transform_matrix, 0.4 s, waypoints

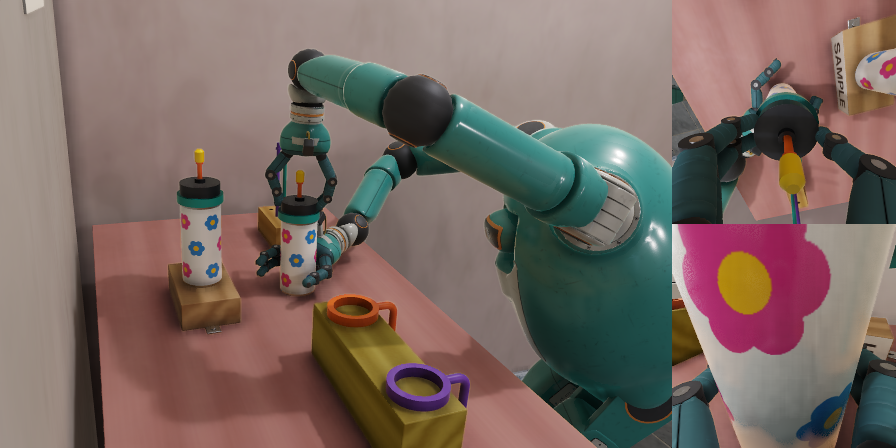R 564 140 49, 44 89 -9, 90 -44 -1, 92, tips 0 -55 145, 12 54 146, -12 54 147. L 546 101 185, 3 0 -100, 98 20 3, 58, tips 0 41 145, 12 -34 146, -12 -34 146. Base. Camera 360 1142 527, 11 -93 -34, -99 -13 5
right matrix: 0.048 0.897 0.439 0.564 0.082 -0.441 0.894 0.140 0.995 -0.006 -0.095 0.049; gripper: 0.092; thumb: 0.000 -0.055 0.145; index: 0.012 0.054 0.146; middle: -0.012 0.054 0.147
left matrix: -0.202 0.979 0.031 0.546 0.979 0.202 -0.001 0.101 -0.007 0.030 -1.000 0.185; gripper: 0.058; thumb: 0.000 0.041 0.145; index: 0.012 -0.034 0.146; middle: -0.012 -0.034 0.146
base: 0.000 0.000 0.000

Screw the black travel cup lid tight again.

right gripper: 0.093; index: 0.012 0.054 0.147; middle: -0.012 0.055 0.146
left matrix: -0.181 0.983 0.026 0.546 0.983 0.181 -0.001 0.101 -0.006 0.025 -1.000 0.185; gripper: 0.063; thumb: 0.000 0.044 0.145; index: 0.012 -0.037 0.147; middle: -0.012 -0.037 0.146
